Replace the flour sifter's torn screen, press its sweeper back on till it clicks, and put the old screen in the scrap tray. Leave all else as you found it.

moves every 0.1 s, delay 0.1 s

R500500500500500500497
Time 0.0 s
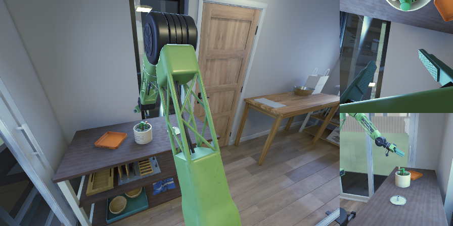C527 R440606481466547581423536448104e495498351

R500501500501498496500
R500502500502494489493
R500503500503491484500
R500504500503490482496
R500506499503489481500
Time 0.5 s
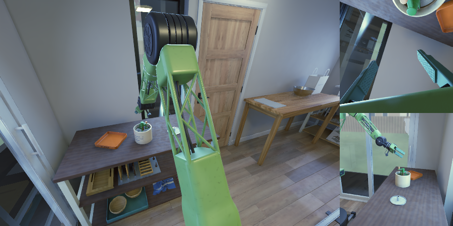C527 R440607481468551579439553441092e495498352

R501507499502488480495
R501507500502487479500
R501507500503485479495
R500508500503484478500
R501509500503483477494
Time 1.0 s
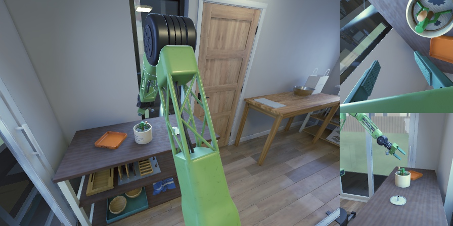C527 R441611481470560574482573434082e495499353

R500511499502481476500
R501511500502479476494
R501509500502482480500
R501507500501488486500
R500504499501491491500
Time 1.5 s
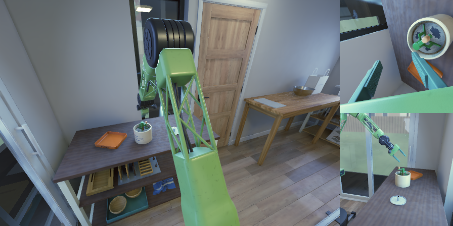C527 R441616481472569567530572438070e494500355

R499503499501492492500
R499504500501492492500
R500504500500491492493
R501506500500488490500
R501507500501484488500
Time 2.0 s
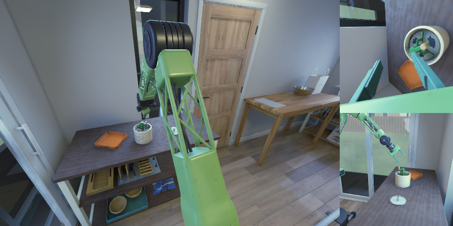C527 R441618481473573563552566446064e494501356

R501509500501481485494
R500510499502478483500
R500510499502477483500
R501510499501476483495
R501510500501474483500
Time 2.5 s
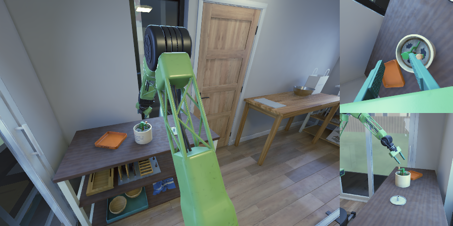C527 R441623480473579555585547475055e493503360

R500509500501474484496
R500509499501475485500
R500508499502475487500
R500507499502476489500
R500506499501477490500
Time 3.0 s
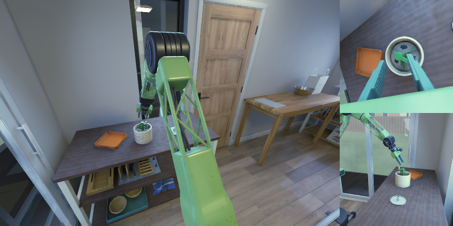C527 R441629480472586542595518525048e493507365

R500506499501478490500
R500505499501480491500
R500504499501481493500
R500504500502482494500
R500504500502483495500
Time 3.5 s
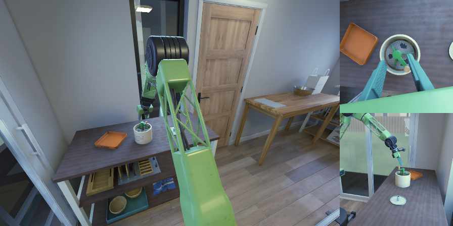C527 R441631480471590534582504557048e493509368

R500502499501487496500
R500500499500493498500
hold
hold
hold
R497507505
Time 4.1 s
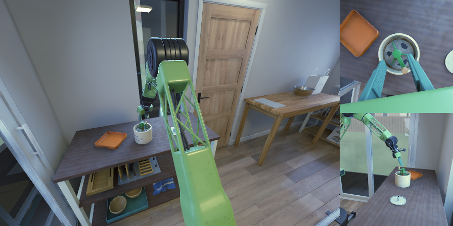C527 R441632479470591531572500570048e493510370

R493516509500501500500
R491526510
R492529508
R496525505
R499518502
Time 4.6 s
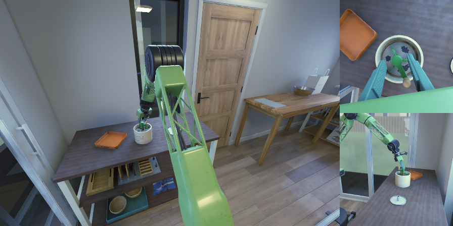C527 R438641483471591531572500569048e490516376

R500507500
hold
hold
R500500500500501500460
R500500500500501500460
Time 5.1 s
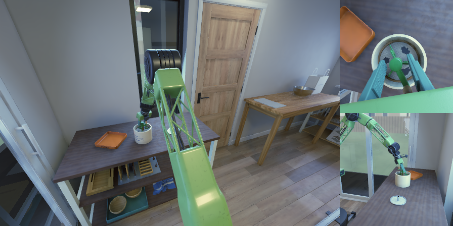C527 R438646484471590531572500569048e489518378

R500500500500500500460
R500500500500500500465
hold
hold
hold
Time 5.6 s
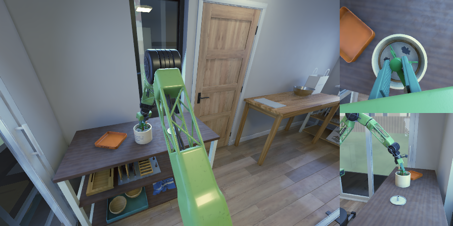C527 R438646483471590531573500568025e489518378

hold
R500498500
R501495500
R501489500
R500486500
R500477500
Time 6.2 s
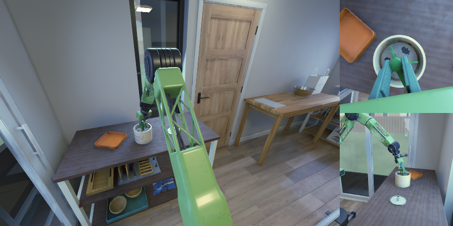C527 R438643483471591531573500568025e489517377

R500469500
R500471500
R500478500
R500487500
R500495500
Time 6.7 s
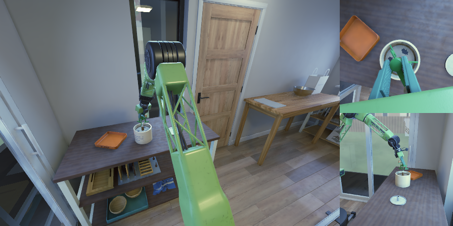C527 R438630483471590531573500568025e491512372

hold
hold
R506493499
R515488497
R529487495
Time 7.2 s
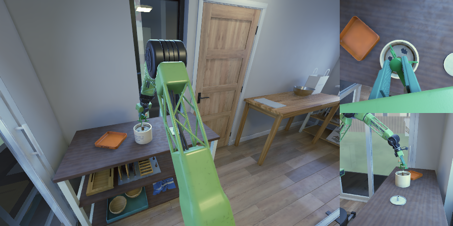C527 R439627483471591531573500568025e492511371

R540491493
R546499492
R547508492
R545518493
R541526492
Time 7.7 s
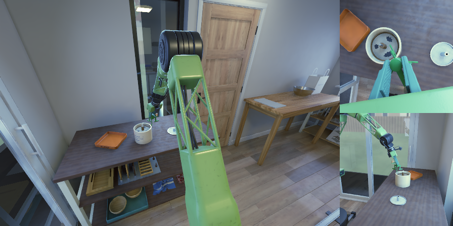C527 R465628479471590531573500568025e506505367

R535534494
R529540495
R523544496
R518545497
R512548498
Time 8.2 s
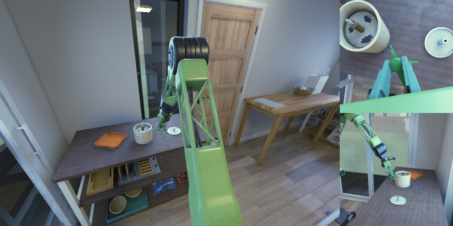C527 R479651476471590531573500568025e512511376

R508547499
R504538499
R502529499
R501518499
R500511500
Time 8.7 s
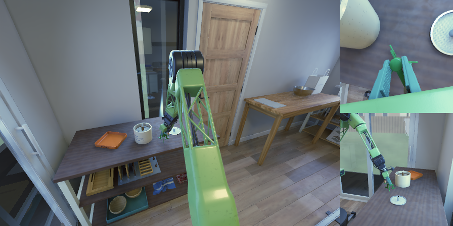C527 R482669475471591531573500568025e512519386

R499506500
R500503500
R500501500
hold
hold
R500502500500499500523
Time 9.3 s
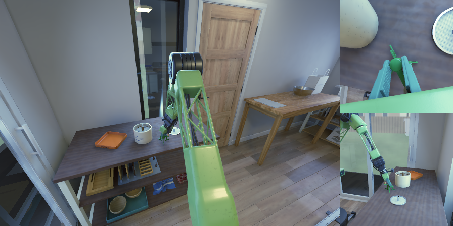C527 R482671475471590531573500568025e511521388

hold
R500501500500500500500
hold
R500499500
hold
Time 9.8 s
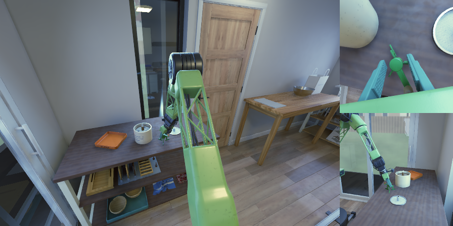C527 R482671475471590531573500569048e511521388

hold
hold
R500494500
R500486500
R500477500
R498473500
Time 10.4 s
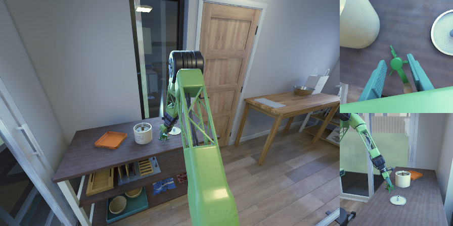C527 R482666475471590531573500569048e512518384

R488471501
R477471502
R466473503
R458474504
R454477504
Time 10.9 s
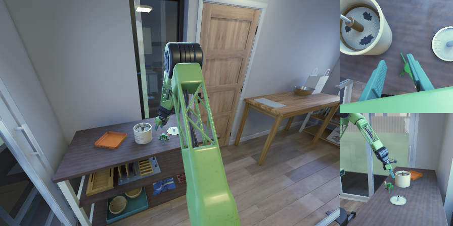C527 R470651477471590531573500569048e508513378

R453481504
R454484504
R457488504
R466493503
R477497502
